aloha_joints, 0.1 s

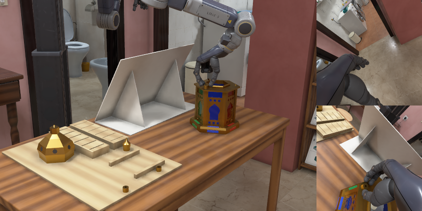R joints 30 67 -90 26 96 -102 -153, 489 -308 181, 0 0 -100, -87 50 0, 17, tips 15 31 124, 24 63 125, 6 63 125, -10 41 66, -21 39 59. L joints 79 20 -11 119 9 -102 -3, 244 549 354, 0 0 -100, -50 -86 0, 96, tips 15 12 123, 21 -106 124, 4 -106 125, -13 -107 122, -28 -104 102. Torso joints 792. Base. Camera 283 -1621 553, 3 94 -33, 100 -3 1
[1.385, 0.349, -0.190, 2.083, 0.153, -1.780, -0.060, 1.00, 0.015, 0.012, 0.123, 0.021, -0.106, 0.124, 0.004, -0.106, 0.125, -0.013, -0.107, 0.122, -0.028, -0.104, 0.102, 0.519, 1.162, -1.563, 0.454, 1.672, -1.783, -2.678, 0.18, 0.015, 0.031, 0.124, 0.024, 0.063, 0.125, 0.006, 0.063, 0.125, -0.010, 0.041, 0.066, -0.021, 0.039, 0.059, 0.792, 0.000, 0.000, 0.000]

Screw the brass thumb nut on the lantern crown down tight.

[1.385, 0.349, -0.189, 2.085, 0.154, -1.782, -0.060, 1.00, 0.015, 0.012, 0.123, 0.021, -0.106, 0.124, 0.004, -0.106, 0.125, -0.013, -0.107, 0.122, -0.028, -0.104, 0.102, 0.470, 1.163, -1.591, 0.425, 1.625, -1.800, -2.801, 0.18, 0.015, 0.031, 0.124, 0.024, 0.063, 0.125, 0.006, 0.063, 0.125, -0.010, 0.041, 0.066, -0.021, 0.039, 0.059, 0.792, 0.000, 0.000, 0.000]
